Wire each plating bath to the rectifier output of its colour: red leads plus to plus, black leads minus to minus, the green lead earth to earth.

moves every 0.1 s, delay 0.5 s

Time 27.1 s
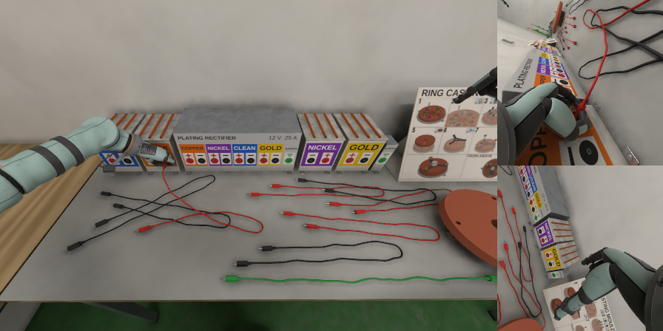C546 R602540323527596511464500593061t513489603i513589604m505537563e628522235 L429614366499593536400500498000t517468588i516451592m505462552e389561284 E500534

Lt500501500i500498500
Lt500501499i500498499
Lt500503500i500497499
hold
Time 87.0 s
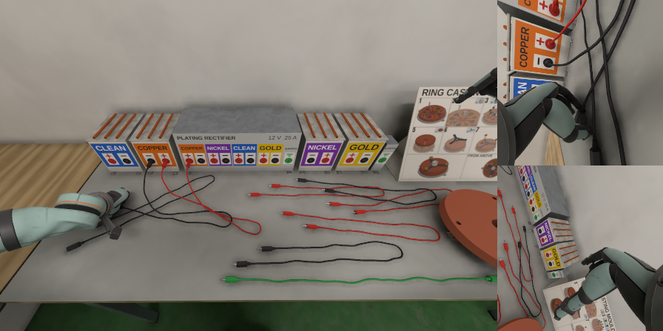C546 R602540323527596511464500593061t513489603i513589604m505537563e628522235 L400626332455588511477501403007t514475590i515447591m505463563e368555254 E500534

Lt502487493i503513492
Lm500500497
Lt502487494i503512494m500500497
hold
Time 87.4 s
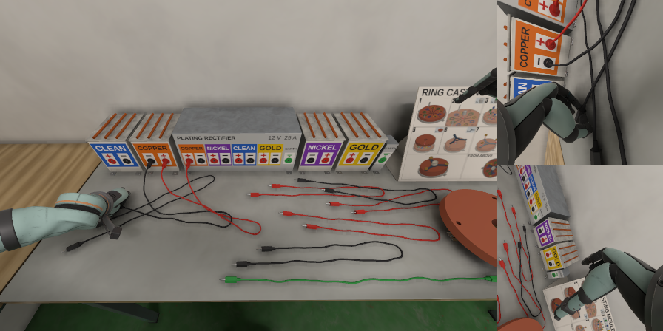C546 R602540323527596511464500593061t513489603i513589604m505537563e628522235 L400626332455588511477501403004t514473591i515449592m505463563e368555254 E500534

Lm500500497
Li503513493
hold
Lm500500498
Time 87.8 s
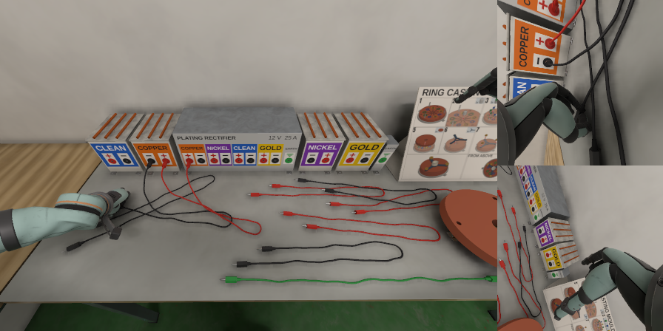C546 R602540323527596511464500593061t513489603i513589604m505537563e628522235 L400626331455588511477500403002t515472589i515451590m505463560e368555254 E500534

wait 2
L500488499t503480488i504518488m500499499
L502475499499502500500t503476484i505521484m500499499
L510470501499507500500t503478487i505520486m500499498
L520471503498513500500t502483491i504517489
L532478506497521501500t501488494i503514492m500499498
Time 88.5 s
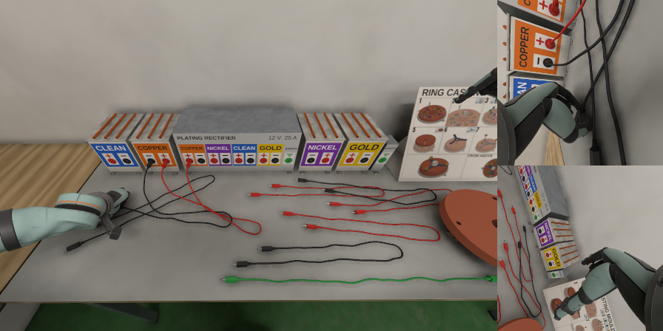C546 R602540323527596511464500593061t513489603i513589604m505537563e628522235 L400626331455588511477500403001t515471589i515451590m505463555e368555254 E500534

L540486508496526501500t501489494i503513492e507498517
L544491508496528501500t501488493i503514491
L544492508496529502500t501485491i503516489m500500501
L544494508496529502500t501482489i504518487
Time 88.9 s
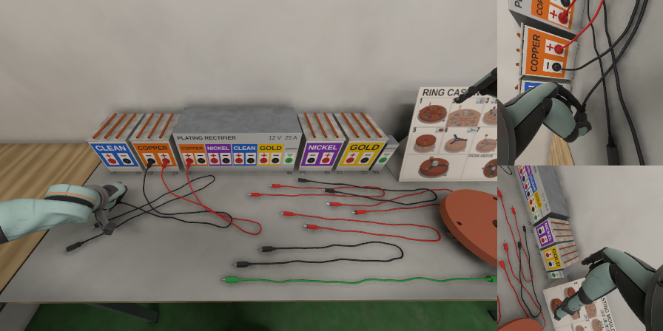C546 R602540323528596511464500593061t513489603i513589604m505537563e628522234 L402618332455589513472499404000t515470589i515451591m505462553e368550253 E500534

L544496508497529502500t502480487i504520485
L543499508497529503500t503478485i505522482
L544500508497529504500t504476483i506524480
L543501508498528504500
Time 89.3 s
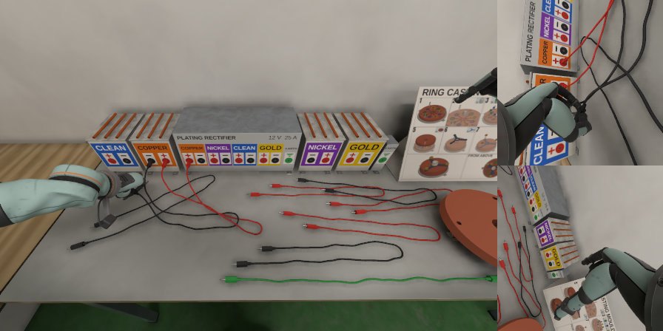C546 R602540323528596510464500593061t513489603i513589604m505537563e628522234 L421611336461589525435493425001t515470590i515451591m505461551e371549261 E500534

L540503507499526503500
L531503505499521502500
L521501503499515502500
L511499501500508501500
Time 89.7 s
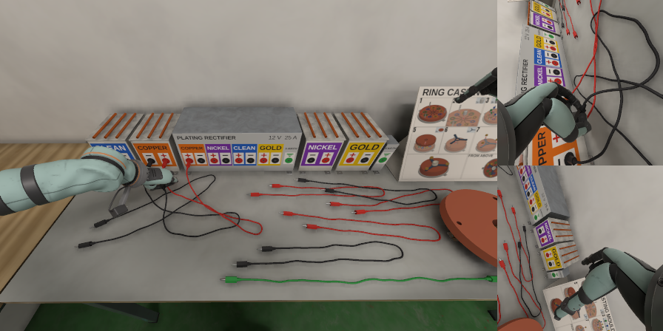C546 R602540323528596511464500593061t513489603i513589604m505537563e628522234 L439610340469589534411486456001t515470590i516452591m505462552e376552270 E500534

hold
L499499499t503477484i506522481
Lt502481488i505520485m500500499
Lt501485491i504516488m500500498
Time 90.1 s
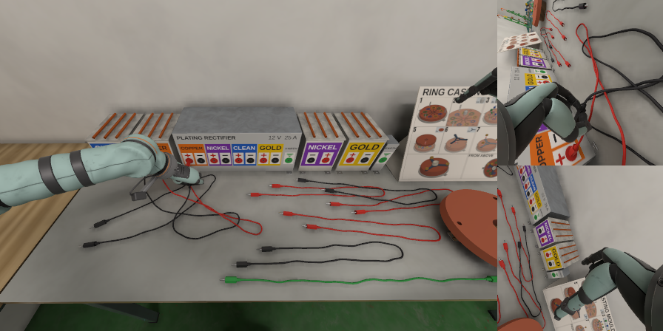C546 R602540323527596510464500593061t513489603i513589604m505537563e628522234 L456611343479589542402481493001t515470590i515452592m505462552e386556281 E500534

Lt500489494i503513491
L499499501i503513492m501500500
L499500509498501500500m500500501
L499501517496502500500
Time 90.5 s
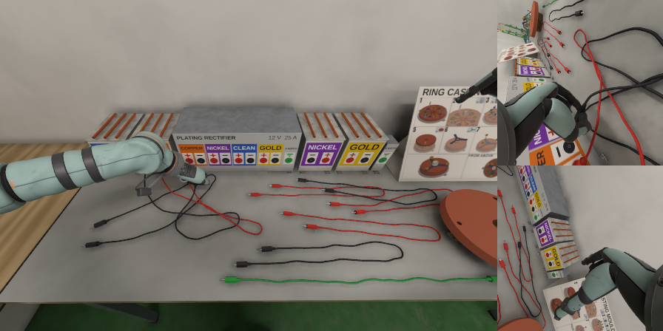C546 R602540323527596511464500593061t513489603i513589604m505537563e628522234 L460612344482588543402480500001t515470590i515452592m505462552e388556283 E500534

L498502523495503500500t501487493i503514491
L498502524495503500500t502484492i504516489
L499501519496503500500t502482489i504518486m500501501
L499499513498502501500t503479487i505520484
